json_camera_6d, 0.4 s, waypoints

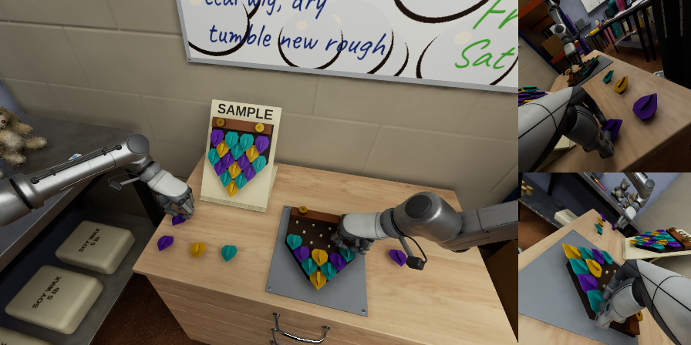R 232 200 668, 4 66 75, -92 -28 28, 0, tips 18 39 121, 20 58 122, 7 48 68, -11 47 60. L -234 131 757, 4 77 64, -96 -16 24, 4, tips 17 -36 122, 19 -66 123, 7 -46 79, -11 -43 71. Base. Camera 637, 0 -72 -69
{"right": {"position": [0.232, 0.200, 0.668], "rotation": [-0.395, 0.701, -0.594, -0.918, -0.276, 0.284], "gripper": 0.000, "thumb": [0.018, 0.039, 0.121], "index": [0.020, 0.058, 0.122], "middle": [0.007, 0.048, 0.068], "ring": [-0.011, 0.047, 0.060]}, "left": {"position": [-0.234, 0.131, 0.757], "rotation": [-0.285, 0.623, -0.729, -0.958, -0.157, 0.241], "gripper": 0.004, "thumb": [0.017, -0.036, 0.122], "index": [0.019, -0.066, 0.123], "middle": [0.007, -0.046, 0.079], "ring": [-0.011, -0.043, 0.071]}, "base": [0.000, 0.000, 0.000]}

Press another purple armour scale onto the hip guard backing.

{"right": {"position": [0.234, 0.194, 0.666], "rotation": [-0.396, 0.701, -0.593, -0.918, -0.275, 0.287], "gripper": 0.000, "thumb": [0.018, 0.038, 0.121], "index": [0.020, 0.059, 0.122], "middle": [0.007, 0.048, 0.068], "ring": [-0.011, 0.047, 0.060]}, "left": {"position": [-0.232, 0.129, 0.759], "rotation": [-0.285, 0.622, -0.729, -0.958, -0.156, 0.241], "gripper": 0.000, "thumb": [0.019, -0.043, 0.122], "index": [0.020, -0.060, 0.124], "middle": [0.007, -0.047, 0.080], "ring": [-0.011, -0.043, 0.071]}, "base": [0.000, 0.000, 0.000]}
